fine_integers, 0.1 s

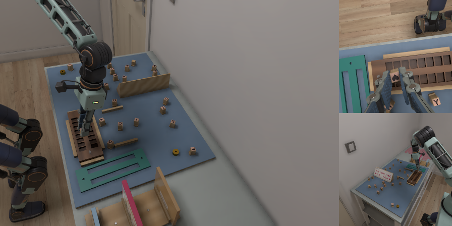R 390 -369 117, -26 -3 -96, -13 99 0, 17. Base. Camera 360 -949 781, 37 59 -72, 90 -43 11
38952,-36944,11678,1906,-28702,225,1675,0,0,0

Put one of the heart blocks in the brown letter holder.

37492,-38509,10578,133,-28770,115,1094,-14,-18,0
